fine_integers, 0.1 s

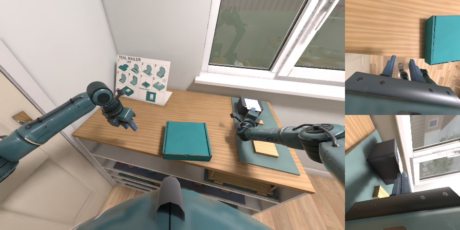R 662 -484 937, 81 -59 1, -1 1 100, 0. L 485 181 1002, 18 -19 -96, -36 -93 11, 36. Base. Camera 112 -1 1421, 73 -1 -68, -1 -100 0
66249,-48406,93742,14295,7306,7387,28,48487,18110,100162,29202,-5294,3206,3625,0,0,0

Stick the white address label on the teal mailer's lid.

66100,-48353,94093,14274,7340,7346,45,48494,18102,100151,29201,-5294,3204,3625,-1,-10,0
